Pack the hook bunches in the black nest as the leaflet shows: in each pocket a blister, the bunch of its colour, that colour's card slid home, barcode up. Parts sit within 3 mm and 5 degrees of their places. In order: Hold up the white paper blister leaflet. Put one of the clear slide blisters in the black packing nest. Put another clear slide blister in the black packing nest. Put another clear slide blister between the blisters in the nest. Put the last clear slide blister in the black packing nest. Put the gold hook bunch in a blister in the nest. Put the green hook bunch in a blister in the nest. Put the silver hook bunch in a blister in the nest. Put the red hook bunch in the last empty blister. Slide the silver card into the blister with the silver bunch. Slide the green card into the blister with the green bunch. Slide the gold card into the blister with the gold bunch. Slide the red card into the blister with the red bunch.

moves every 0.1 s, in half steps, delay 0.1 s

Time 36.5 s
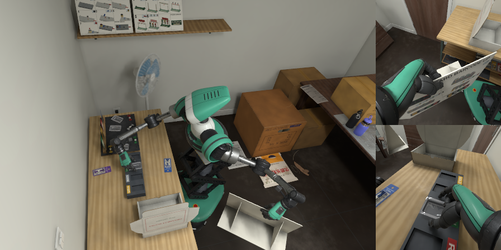C546 R434875506549587512523500403046t515505625i515589626m506543574r490540566l479539559e457841586 L632834412472583548553472580000t515460624i521447626m504448625r487450621l472452608e641825478

R466468559497504516500 Ll501501500
R453478580495506524500
R446488592495506528500i500501500e502488586
R444492598495506530500t500502500i500499500m500500499r500500498l500500499
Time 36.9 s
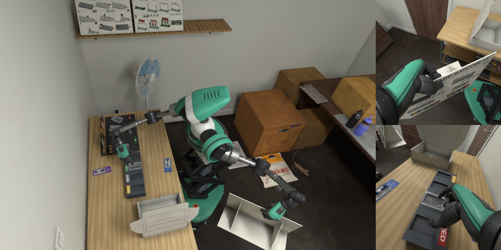C546 R427866517538592508520500402046t515505625i515589626m506543574r490540566l479539559e456840597 L632834412472583548553472580000t515460624i521447626m504448625r487450621l472452609e641825478

R444494598495508532500t500501500i500500499m500501500r500500499l500499500
R444498596495508532500t500501500i500499500m500500499r500500499l500500499
R446502590497506528500t500498500i500501500m500500501r500500501l500500501
R453506578497506522500
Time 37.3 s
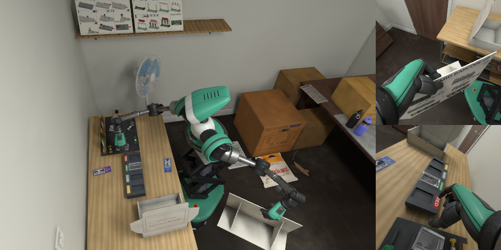C546 R413866538515599502514500401045t515506625i515588625m506544573r490540565l479539559e459837615 L632833412472583548553472580000t515460624i521447626m504448625r487450621l472452609e641825478

R461510564497504518500
R474518545498502512500
R483522527
R491516514
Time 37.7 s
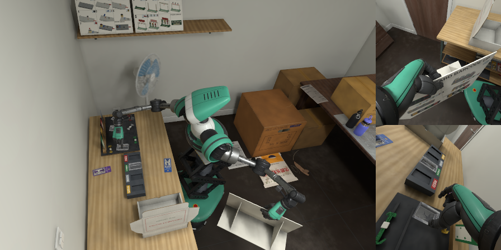C546 R404868552501600499511499401047t515504625i515589626m506543574r490540566l478539560e463836625 L632833412472583548553472580000t515460624i521447626m504448625r487450621l472452609e641825478

hold
hold
hold
R500498500500500502500
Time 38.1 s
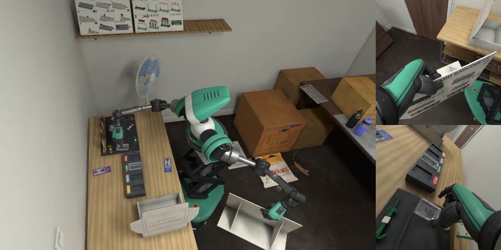C546 R403870553501600499511499401047t515504625i515589626m506543574r490540566l478539560e463836625 L632834412472583548553472580000t515460624i521447626m504448625r487450621l472452609e641825478

hold
hold
R500516500500502500500
R502532502502502500500
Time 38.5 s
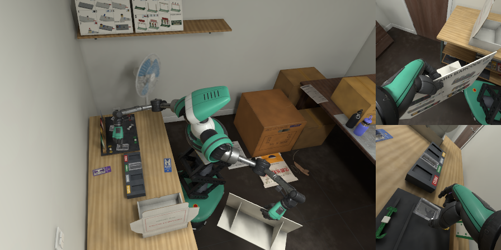C546 R403870553500600499511499401047t515504625i515589626m506543574r490540566l478539560e463836625 L632834412472583548553472580000t515460624i521447626m504448625r487450621l472452609e641825478

R502538502
R502536500
R500530500
R500524502
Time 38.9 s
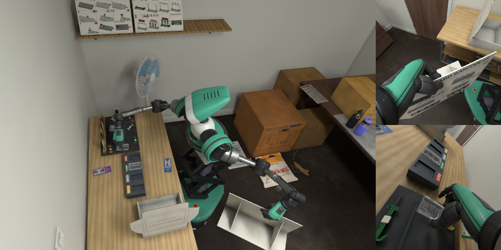C546 R403877553500600500510500400047t515504625i515589626m506543574r490540566l478539560e464838625 L632834412472583548553472580000t515460624i521447626m504448625r487450621l472452609e641825478

R500518502
R500510500
R500504500
hold
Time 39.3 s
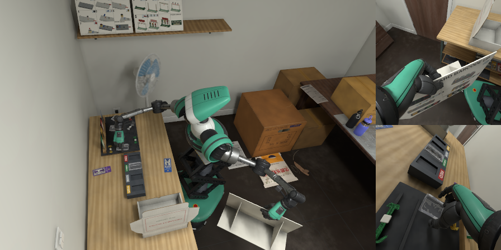C546 R403881554500600500510500400047t515504625i515589626m506543574r490540566l478539560e465839625 L632834412472583548553472580000t515460624i521447626m504448625r487450621l472452609e641825478

Rt500501500i500499500 Lt503473487i498520490
Rt500503500i500497500
hold
Rt500503500i500496500
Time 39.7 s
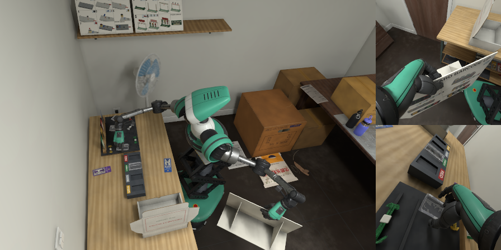C546 R403881554500600500510500400045t515505625i515588626m506543574r490540566l478539560e465839625 L632834412472583548553472580000t515460624i522448626m504448625r487450621l472452609e641825478

Rt500503500i500497500 Li497519491
Rt500503500i500496500
Rt500503500i500496500
Rt500503500i500496500
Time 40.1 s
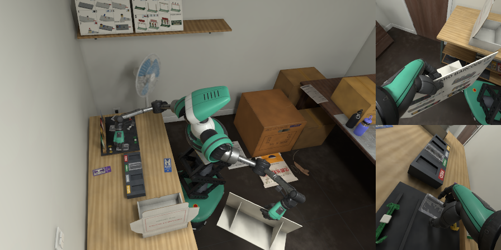C546 R403881554500600500510500400040t515509625i515584626m506543574r490540566l478539560e465839625 L632834412472583548553472580000t515460624i522448626m504448625r487450621l473452609e641825478

Rt500503500i500496500
Rt500501500i500498500
Rm500500498r500500498l500500499
Rt500502500i500498500m500500497l500500498
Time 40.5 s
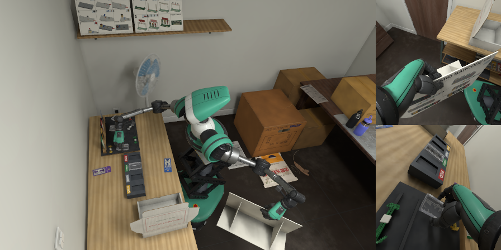C546 R403881554500600500510500400037t515510625i515581626m506543574r490540566l478539560e465839625 L632834412472583548553472580000t515460624i522448626m504448625r487450621l473452609e641825478

Rr500500497
Rm500500498l501500498
Rt500503500i500498500
R500496500
